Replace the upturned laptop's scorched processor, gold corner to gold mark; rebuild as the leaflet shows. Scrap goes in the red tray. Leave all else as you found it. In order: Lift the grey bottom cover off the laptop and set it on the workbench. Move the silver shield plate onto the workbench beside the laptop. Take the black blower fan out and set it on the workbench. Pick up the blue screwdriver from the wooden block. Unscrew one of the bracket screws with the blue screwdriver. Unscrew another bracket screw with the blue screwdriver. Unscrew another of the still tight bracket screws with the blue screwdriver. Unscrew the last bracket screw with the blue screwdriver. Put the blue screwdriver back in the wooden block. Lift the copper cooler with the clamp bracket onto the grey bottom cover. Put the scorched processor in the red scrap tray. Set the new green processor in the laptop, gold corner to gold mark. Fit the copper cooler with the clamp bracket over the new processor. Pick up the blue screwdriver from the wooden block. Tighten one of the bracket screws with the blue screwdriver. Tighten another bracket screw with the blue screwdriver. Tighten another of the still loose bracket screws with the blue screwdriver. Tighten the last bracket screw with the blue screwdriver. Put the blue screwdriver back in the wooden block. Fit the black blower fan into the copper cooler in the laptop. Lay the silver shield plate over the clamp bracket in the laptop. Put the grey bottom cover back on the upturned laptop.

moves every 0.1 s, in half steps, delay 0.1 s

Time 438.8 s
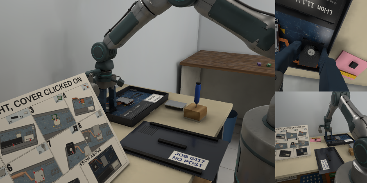C519 R463606492493600497450494414057e537487458

R502502499498502497500
R502502499499502498500
R502502499
R502502499498500501500
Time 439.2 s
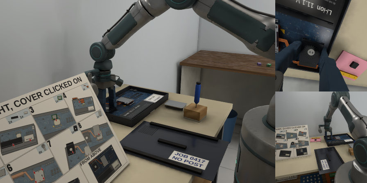C519 R463606492495600496449494414057e536488458

hold
hold
R502496499503500501500
R500492500504498500500
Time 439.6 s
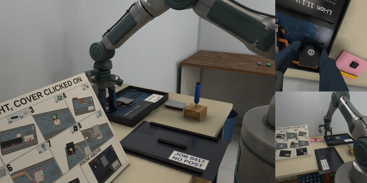C519 R463606492496600496449494414057e536488459

R499486503506498499500
R499482503506500499500
hold
R502492499503500501500
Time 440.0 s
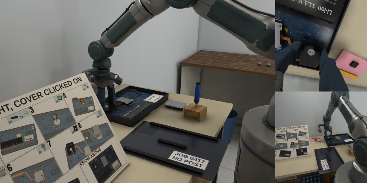C519 R462604492496600500449498414057e536487457

hold
hold
R503498501
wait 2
R504498502
hold
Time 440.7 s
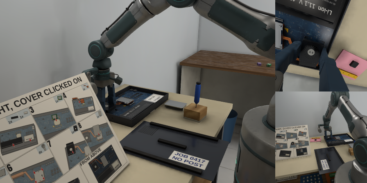C519 R462604492496600500449498414057e536487457

hold
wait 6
R502500499503500501500
R502504499504500502500
R503506498
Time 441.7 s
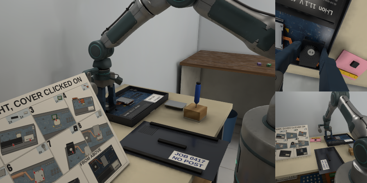C519 R462604493496600501449499414057e536487457

R503504498
R500500496501500502500
R499498494
R499498494495500503500
